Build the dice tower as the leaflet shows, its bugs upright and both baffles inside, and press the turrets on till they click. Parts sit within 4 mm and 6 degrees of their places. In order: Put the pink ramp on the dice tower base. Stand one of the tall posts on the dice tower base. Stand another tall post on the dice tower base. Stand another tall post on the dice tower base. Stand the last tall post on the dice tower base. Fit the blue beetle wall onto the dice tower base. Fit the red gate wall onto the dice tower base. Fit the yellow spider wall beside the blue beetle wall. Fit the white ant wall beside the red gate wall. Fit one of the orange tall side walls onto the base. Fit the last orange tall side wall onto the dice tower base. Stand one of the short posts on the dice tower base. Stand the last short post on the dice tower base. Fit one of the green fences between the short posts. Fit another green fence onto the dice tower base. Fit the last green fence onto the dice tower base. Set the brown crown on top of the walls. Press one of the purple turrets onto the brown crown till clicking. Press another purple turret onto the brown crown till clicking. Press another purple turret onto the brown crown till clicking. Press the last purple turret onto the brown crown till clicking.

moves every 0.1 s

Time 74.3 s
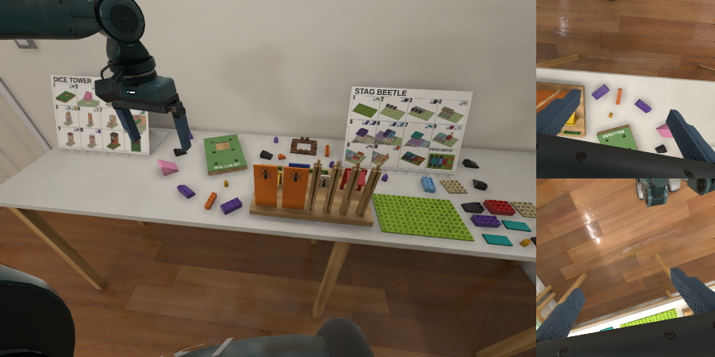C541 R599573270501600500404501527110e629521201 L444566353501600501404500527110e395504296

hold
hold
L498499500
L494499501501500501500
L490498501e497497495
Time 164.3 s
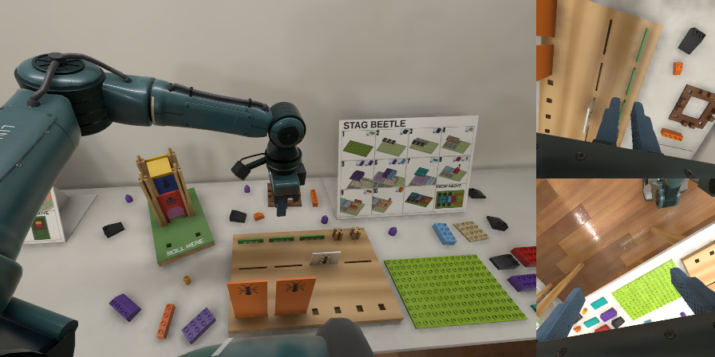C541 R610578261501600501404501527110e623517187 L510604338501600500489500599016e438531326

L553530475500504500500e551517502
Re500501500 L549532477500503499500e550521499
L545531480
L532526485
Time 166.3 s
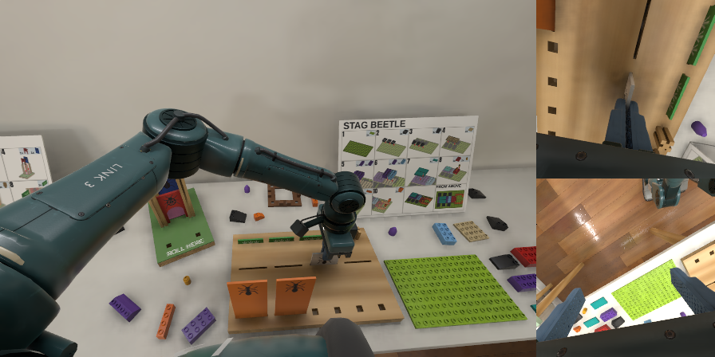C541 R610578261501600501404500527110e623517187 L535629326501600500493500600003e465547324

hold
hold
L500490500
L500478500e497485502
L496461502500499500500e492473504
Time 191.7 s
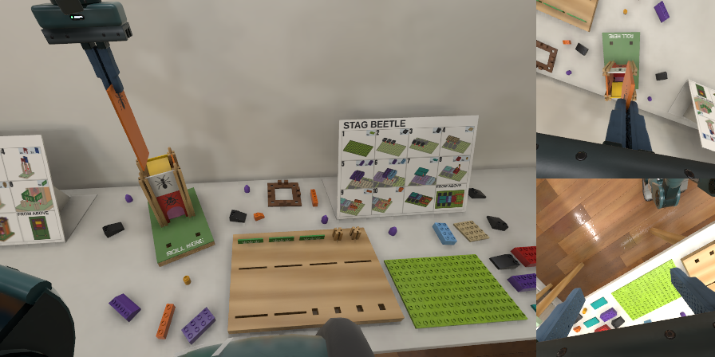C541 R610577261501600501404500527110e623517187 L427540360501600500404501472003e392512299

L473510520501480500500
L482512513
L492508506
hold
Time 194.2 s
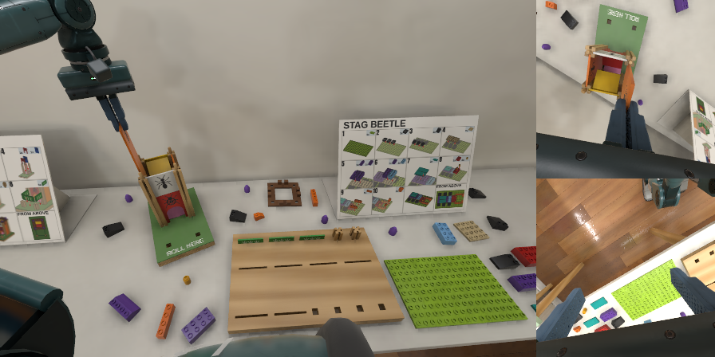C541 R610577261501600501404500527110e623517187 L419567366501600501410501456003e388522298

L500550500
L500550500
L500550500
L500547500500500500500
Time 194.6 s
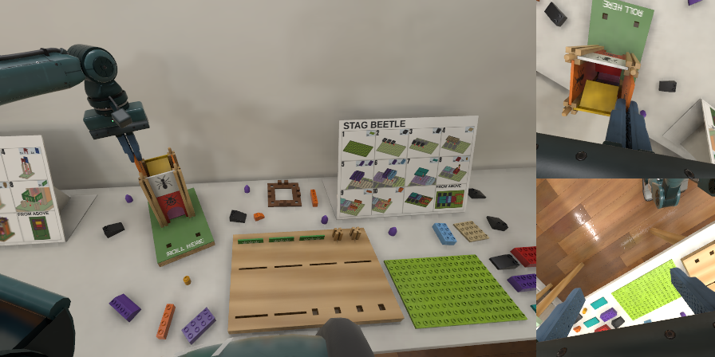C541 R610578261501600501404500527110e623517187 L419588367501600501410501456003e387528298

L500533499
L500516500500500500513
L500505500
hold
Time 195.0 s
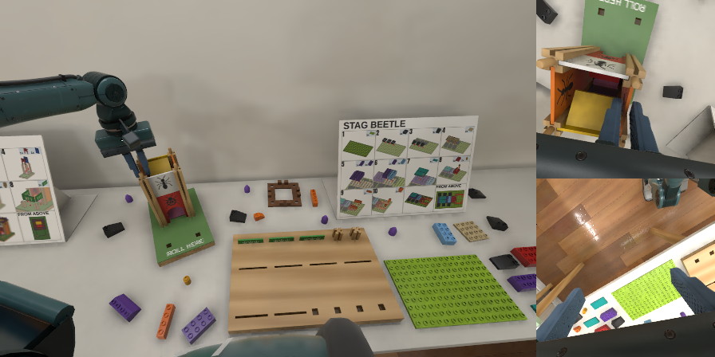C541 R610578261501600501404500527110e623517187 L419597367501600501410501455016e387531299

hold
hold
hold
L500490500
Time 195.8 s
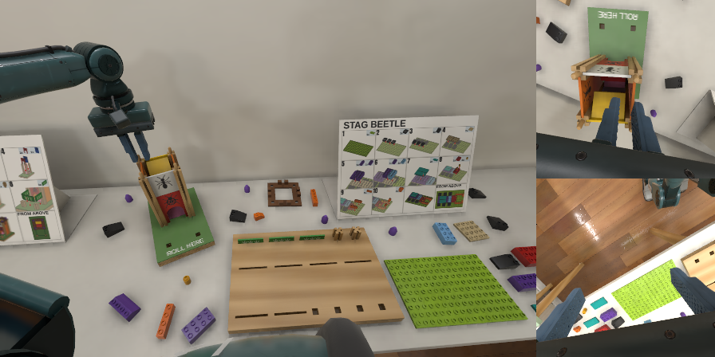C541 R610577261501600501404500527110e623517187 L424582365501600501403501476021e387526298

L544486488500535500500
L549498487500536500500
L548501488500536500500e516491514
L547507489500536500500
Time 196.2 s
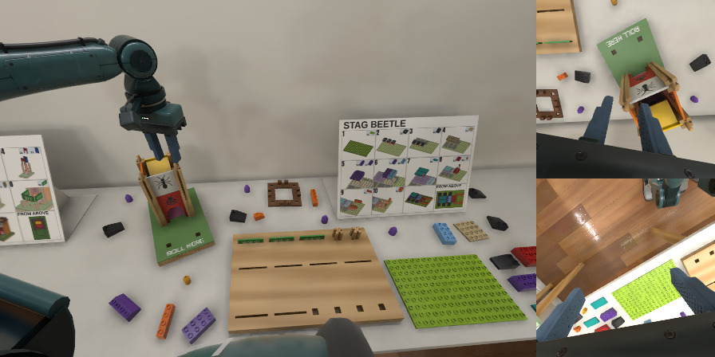C541 R610577261501600501404501527110e623517187 L444581360501600501404500528033e392523303

L542516491500535500500
L531534493500534500500
L519546496500532500500
L508543497500522500500
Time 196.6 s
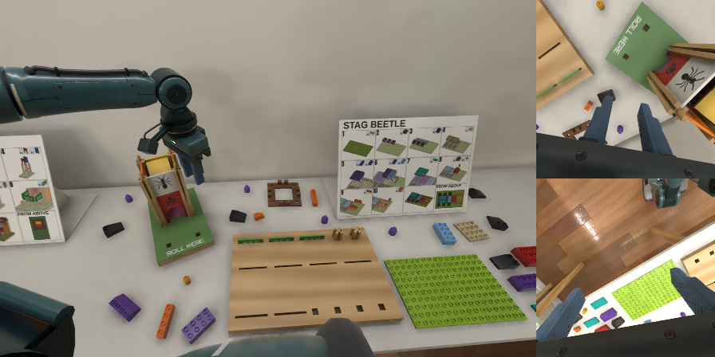C541 R610577261501600501404500527110e623517187 L456596357500600501427500568033e398526309

L503530499500511499500
L500515500
L499505500
hold
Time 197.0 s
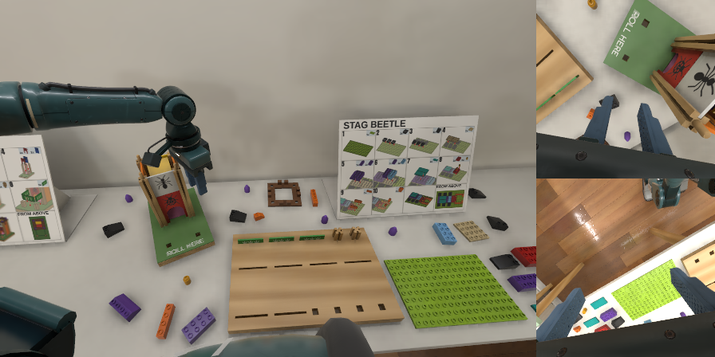C541 R610577261501600501404500527110e623517187 L456601357501600501431500572033e399529310

L500500500
hold
hold
hold
L501500500
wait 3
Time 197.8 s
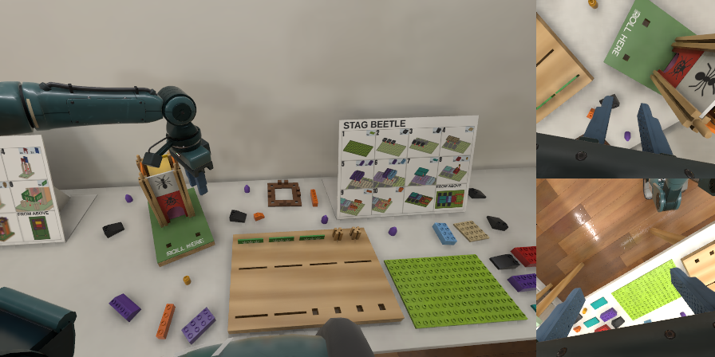C541 R610577261501600501404500527110e623517187 L456601357501600501431500572033e399529310

B499500496
B496500483
B492499466
B488499449
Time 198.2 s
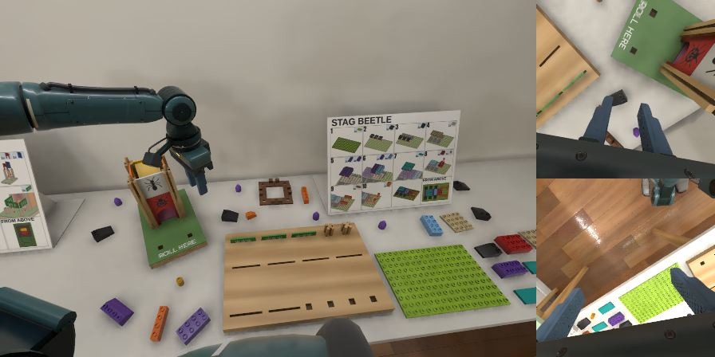C541 R610577261501600501404501527110e623517186 L456602357501600501431500572033e399529310

B486499437
L500499500 B485500431
B485500432
B486500438
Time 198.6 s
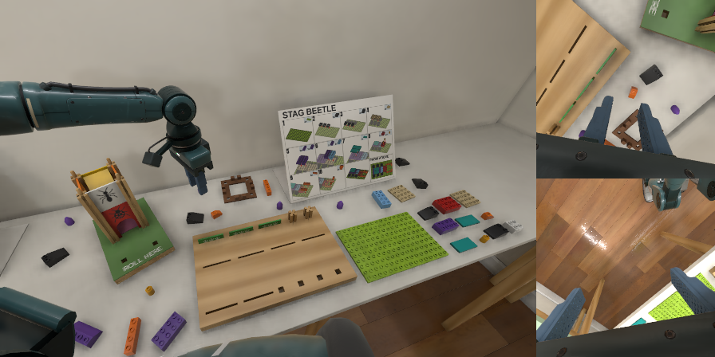C541 R610577261501600501404500527110e623517187 L456601357501600501431500572033e399529310

B489500449
B492500464
B496500482
B499500489
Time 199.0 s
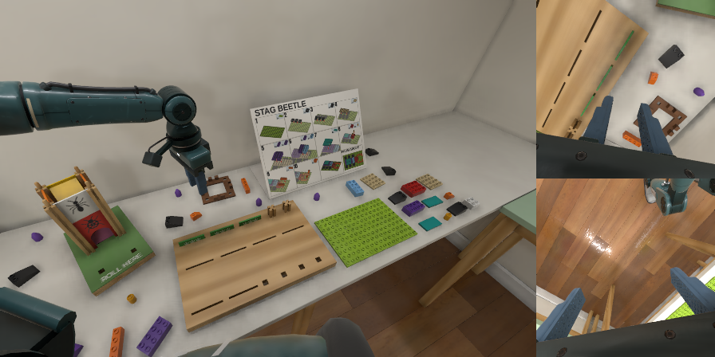C541 R610577261501600501404500527110e623517187 L456601357501600501431500572033e399529310

B500502480
B498503462
B497505446
B496505435
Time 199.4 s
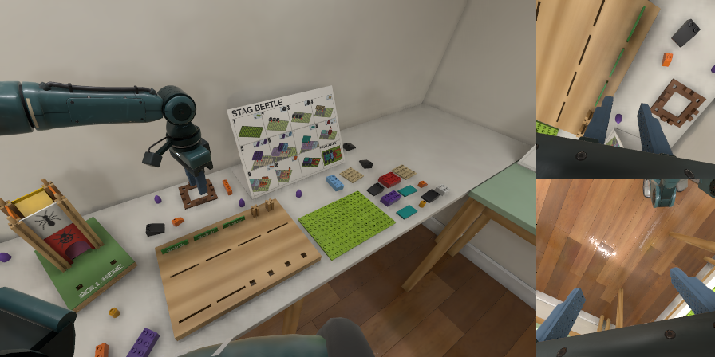C541 R610577261501600501404500527110e624517190 L456601357501600501431500572033e397529308

B496506431
B496505433
B497505440
B498504451
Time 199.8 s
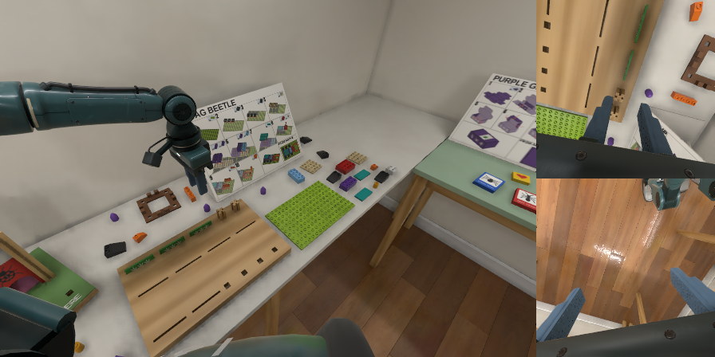C541 R610577261501600501404500527110e624517189 L456601357501600501431500572033e398529309

B499503468
B499501486
hold
hold
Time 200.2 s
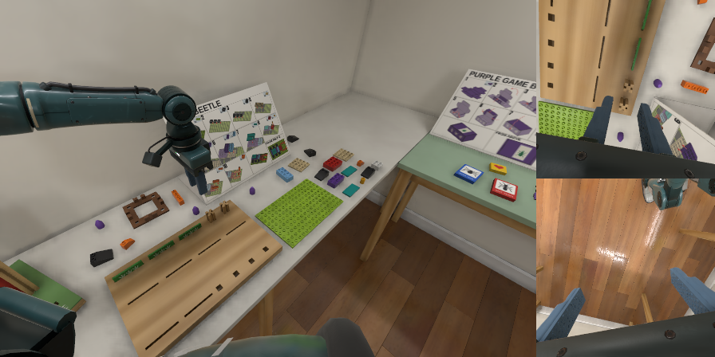C541 R610577261501600501404500527110e623517187 L456601357501600501431500572033e399529310

hold
hold
hold
L500507502
L501515504
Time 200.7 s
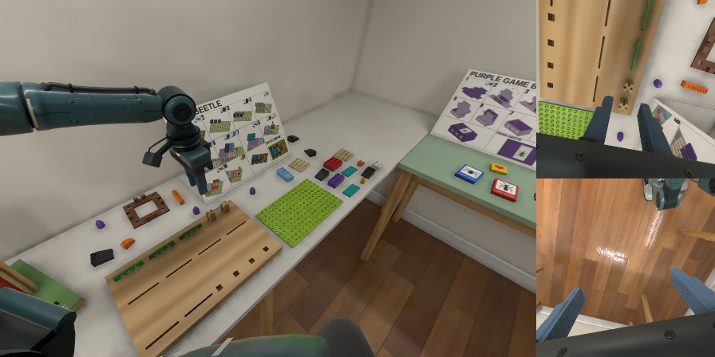C541 R610577261501600501404500527110e623517187 L456602358501600501431500572033e399530311

L502528507
L503537509
L503543509
L502541508500501501500e513515509
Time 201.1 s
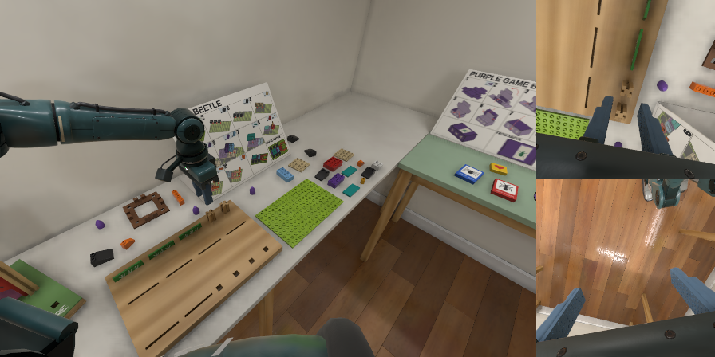C541 R610577261501600501404500527110e623517187 L457616361501600500431501572033e404536314

L502533505e513510508
L501521502501500500500e506507504
L500510500
L500503500
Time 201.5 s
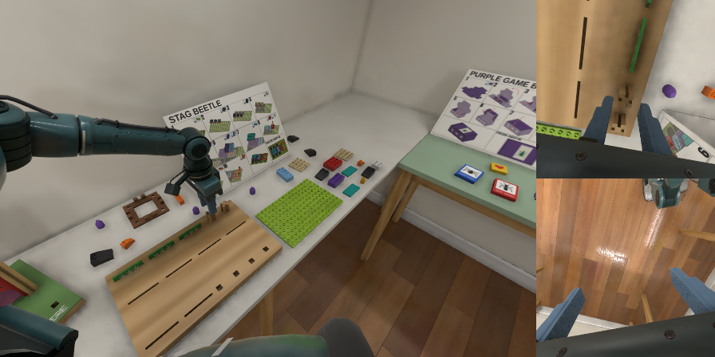C541 R610577261501600501404500527110e623517187 L458626362501600501431500572033e407539316

hold
hold
L500512500
L500523500
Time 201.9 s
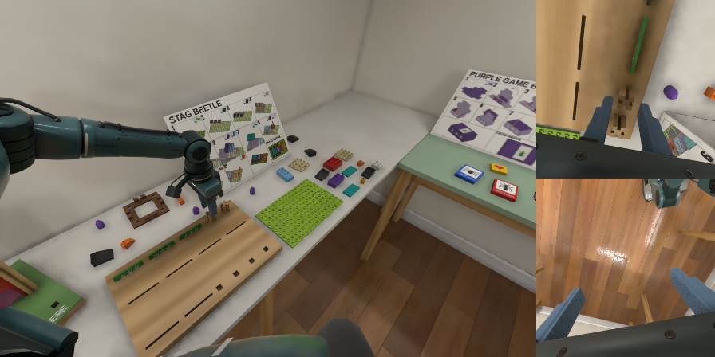C541 R610577261501600501404500527110e623517187 L458630362501600501431500572033e407540317

L500524500
L500516500
L500508500
hold
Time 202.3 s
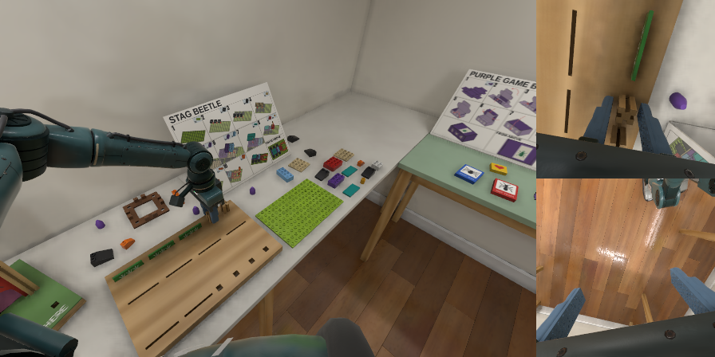C541 R610577261501600501404500527110e623517187 L458635362501600501431500572033e409544317

hold
L500499500500500500467
hold
hold
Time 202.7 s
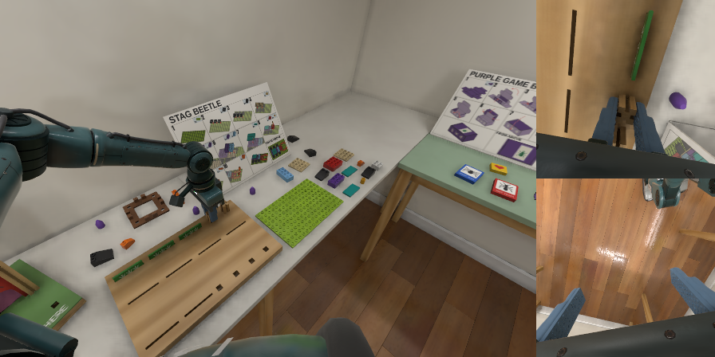C541 R610577261501600501404500527110e623517187 L458635362501600501431500572020e409544317

hold
hold
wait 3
L500491500
L499481499
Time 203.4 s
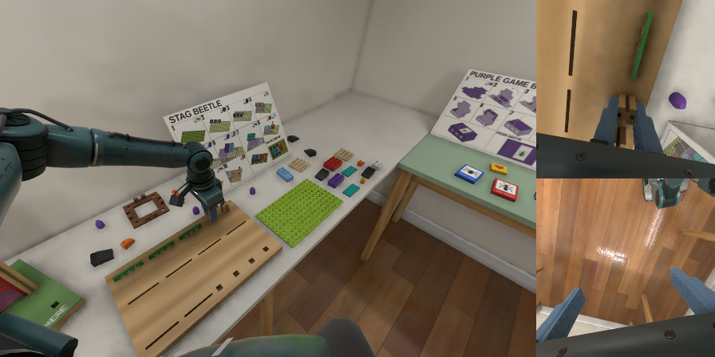C541 R610577261501600501404500527110e623517187 L458635362501600501431500572019e409543317

L493468493e484482492
Re500499500 L483462485e474479484
L470468473e461483472
L459481462499498500500e455493463
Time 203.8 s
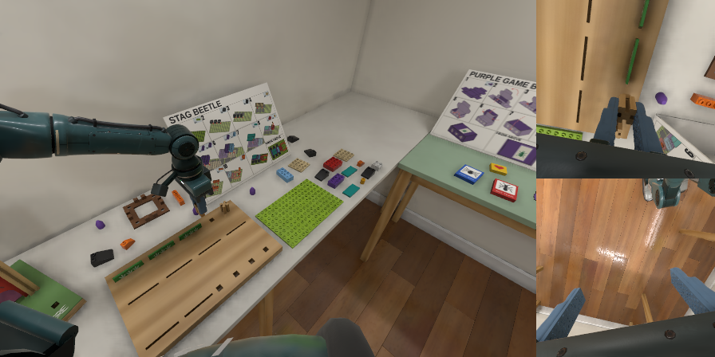C541 R610578261501600501404500527110e623517187 L451621357501600502431499572019e398536310

L453494456499495500500e453500455
L452501455499493500500
L452505455499491500500
L452505456499490500500
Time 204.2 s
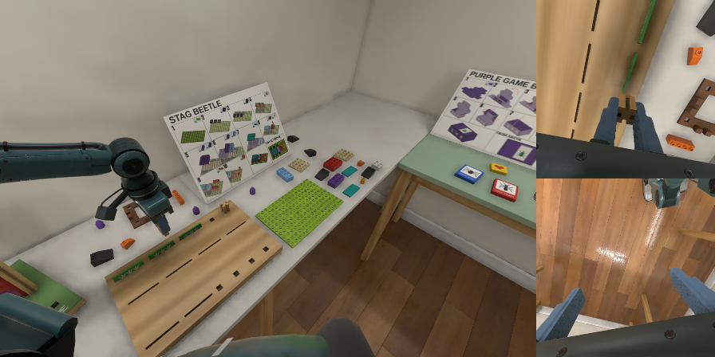C541 R610577261501600501404500527110e623517187 L431619338501600501425500566019e379538290

L452506455500490500500
L451506455500490501500
L452504455499489501500e483514428
L452503455499489500500e491514426
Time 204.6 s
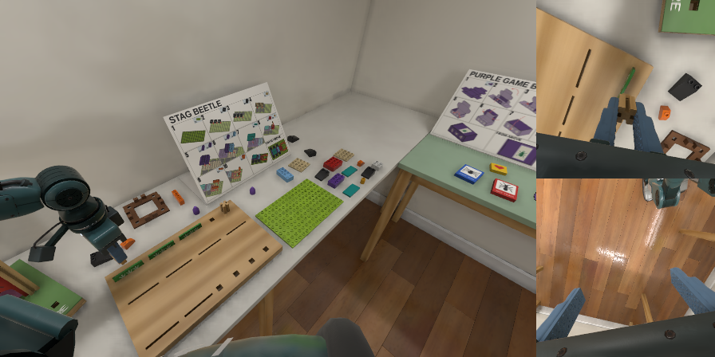C541 R610577261501600501404500527110e623517187 L414621322501600502417499555019e369544261

L453503456500490500500e498511426
L452503455500491501500e505506430
L452503455499493501500e510502435
L452504456499495500500e514499442
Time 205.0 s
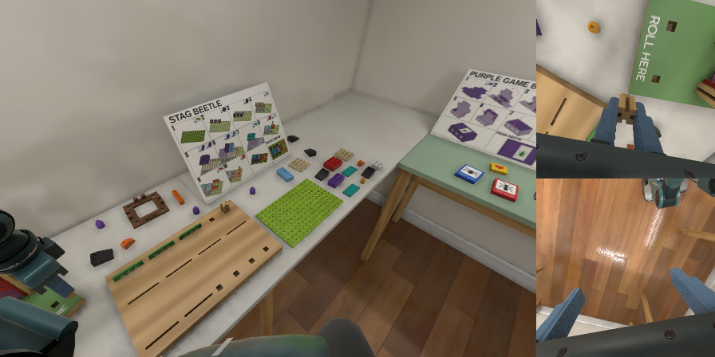C541 R610577261501600501404500527110e623517187 L391623301500600502409499542019e370547231

L454507458e516497450
L457510461e515495461
L469512471
L482512483e504493490
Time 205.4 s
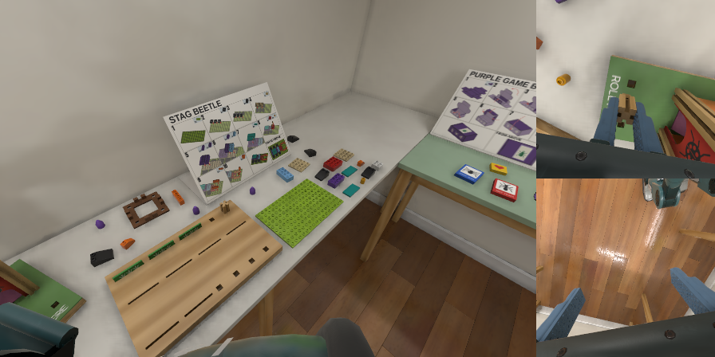C541 R610577261501600501404500527110e623517187 L375626287500600501408500540019e376545215

L492508493e500494499
hold
hold
hold
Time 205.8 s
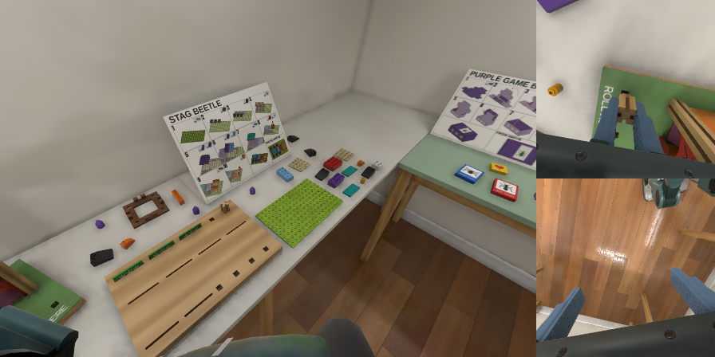C541 R610577261501600501404500527110e623517187 L372628284500600501409500540019e376544214

hold
L501504500
L501507500
L501510500
L500510500
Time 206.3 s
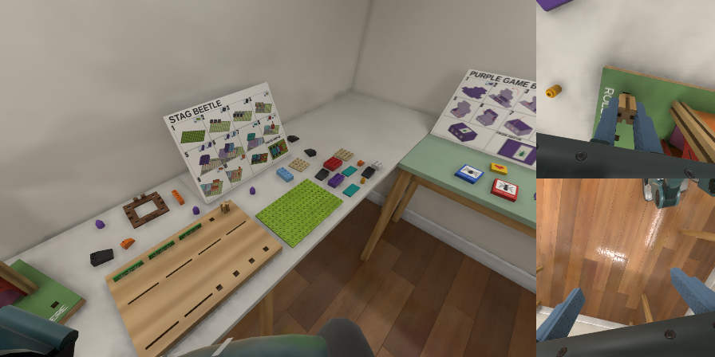C541 R610577261501600501404500527110e623517187 L372630284500600501408500540019e376544215

hold
L500503500
hold
L500500500
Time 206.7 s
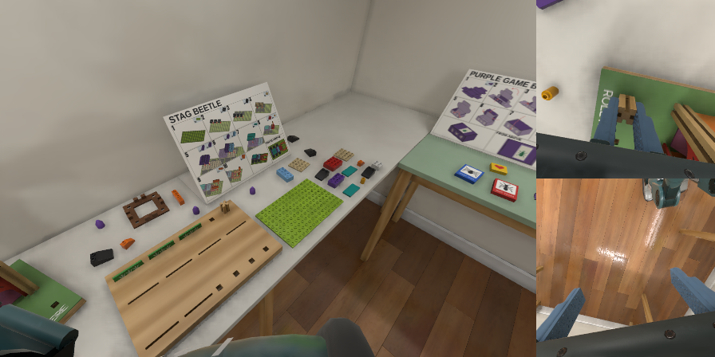C541 R610577261501600501404500527110e623517187 L372633284500600501408500540019e376545216

L500500500
L500504500
L500508500500500500514
hold
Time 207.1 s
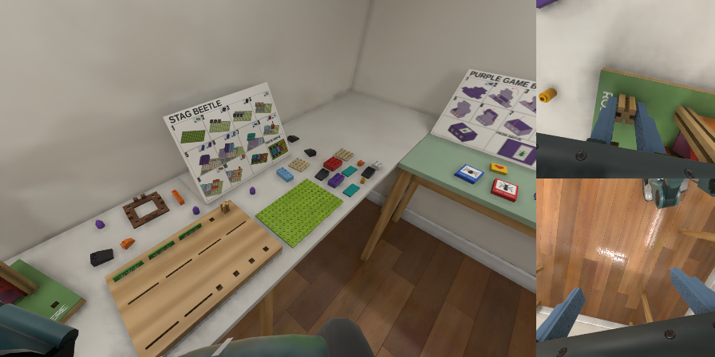C541 R610577261501600501404500527110e623517187 L372635284500600501408500540028e375545216

L500502500
hold
hold
hold
L500490500
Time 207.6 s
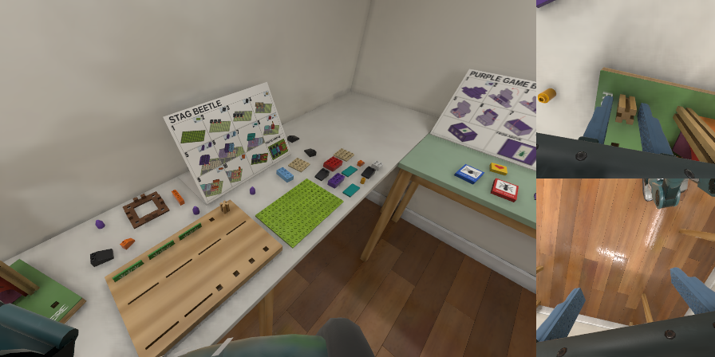C541 R610577261501600501404500527110e623517187 L372635284500600501408500540033e375545217

L502478502e503495492
L512466511e501495496
L523461522
L537469534500502500500
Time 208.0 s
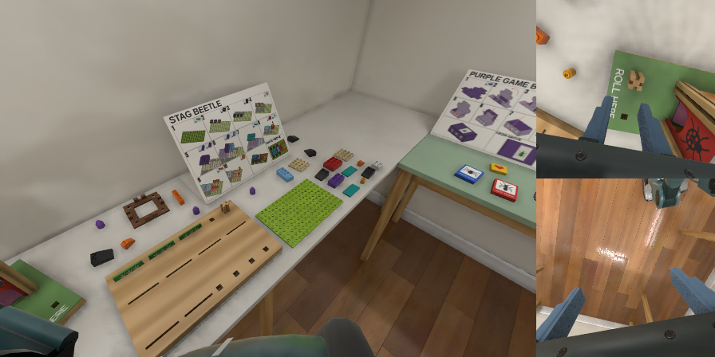C541 R610577261501600501404500527110e623517187 L379621290500600501409499540033e375543216

L546482543500505500500e483501544
L551494548500507500500e483506561
L552499548500508500500e486503568
L552502548500509500500e492500574
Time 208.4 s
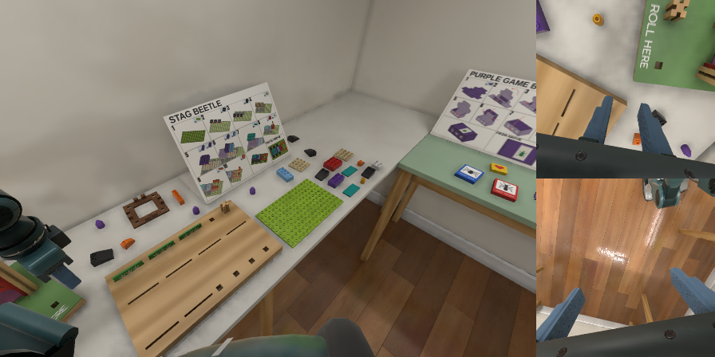C541 R610577261501600501404501527110e623517187 L400618309500600501413499550033e369544239

L552504547500509499500
L551503549500509499500
L552503548500510500500
L552503548500510500500
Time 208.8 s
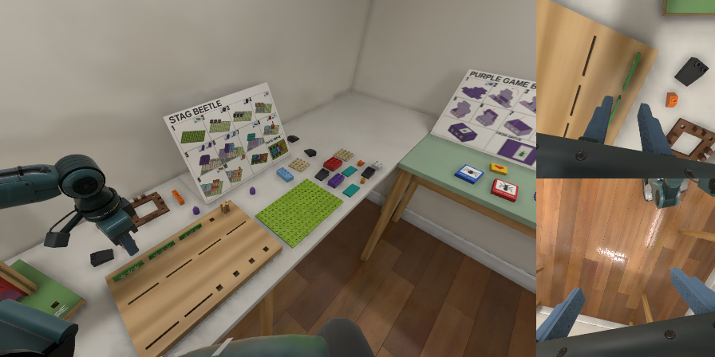C541 R610577261501600501404501527110e623517187 L421619329500600501421500561033e372541272

L552502548501510500500
L552502548501509499500
L552502548501508499500e544495558
L551503548500506500500e549496554
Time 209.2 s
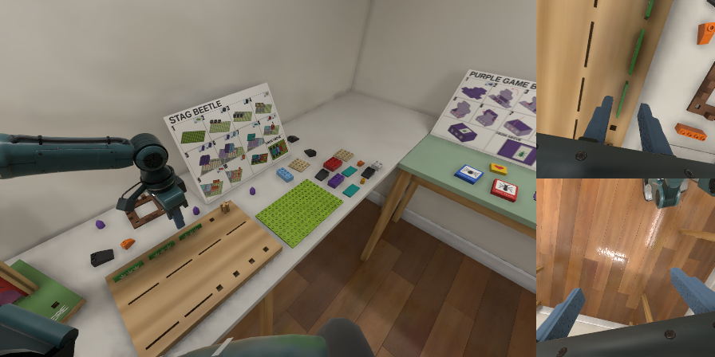C541 R610578261501600501404501527110e623517187 L443621349501600501429500570033e387540300

L551503549501505500500e552499548
L550506547e554505541
L547508544
L534512533
